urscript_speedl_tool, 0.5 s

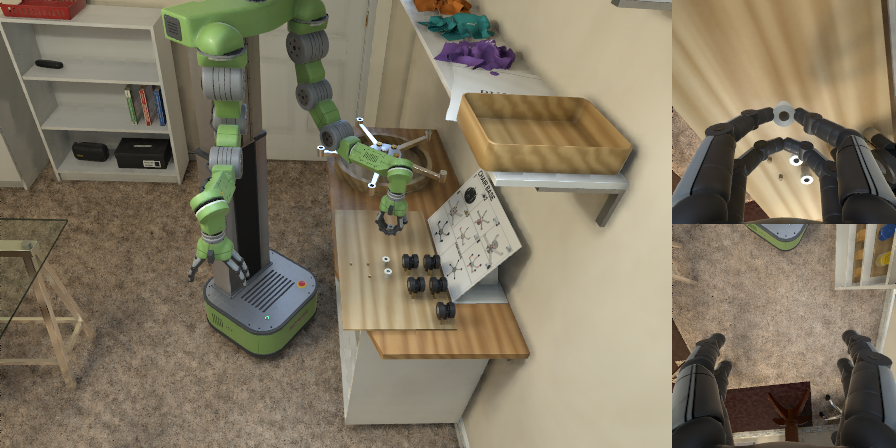R -259 1003 913, 0 100 0, 100 0 -6, 126, tips 18 -74 147, 18 74 147, -18 74 147, -18 -74 147. L 269 1109 1270, 0 100 0, 92 0 -39, 18, tips 19 17 146, 18 -17 146, -18 -5 141, -18 5 141. Base. Camera 1978, 5 65 76, 100 -7 0

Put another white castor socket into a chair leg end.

speedl(in_tool([-0.001, 0.001, 0.001, 0.00, 0.00, 0.00]), a=5) # right
rq_move(0) # right
set_thumb([0.000, 0.000, 0.000]) # right
set_index([0.000, 0.000, 0.000]) # right
set_middle([0.000, 0.000, 0.000]) # right
set_ring([0.000, 0.000, 0.000]) # right
speedl(in_tool([0.000, 0.001, 0.000, 0.00, 0.00, 0.00]), a=5) # left
rq_move(250) # left
set_thumb([0.000, 0.000, 0.000]) # left
set_index([0.000, 0.000, 0.000]) # left
set_middle([0.000, 0.000, 0.000]) # left
set_ring([0.000, 0.000, 0.000]) # left
set_base([0.073, -0.056, 0.562])
